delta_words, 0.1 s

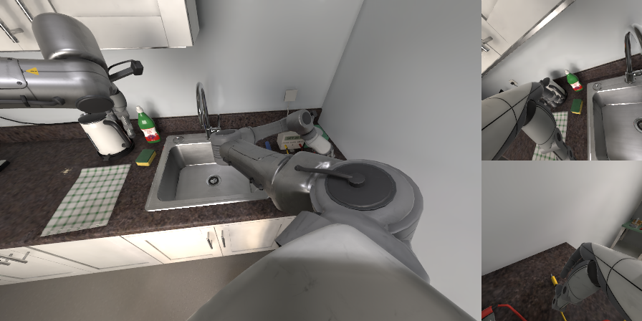R 389 539 549, 35 90 27, 63 0 -78, 7, tips 17 34 122, 18 67 124, 7 47 80, -11 44 71. L -340 274 415, 0 100 0, 64 0 -77, 104, tips 9 10 133, 25 -112 135, 6 -113 135, -11 -113 131. Base. Camera 628, 0 73 69, 100 0 0

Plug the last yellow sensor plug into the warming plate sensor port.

R right 16 down 20 near 11 cw 9t500500500i500500500m500500500r500500500 L right 0 tipaway 0 B500500500
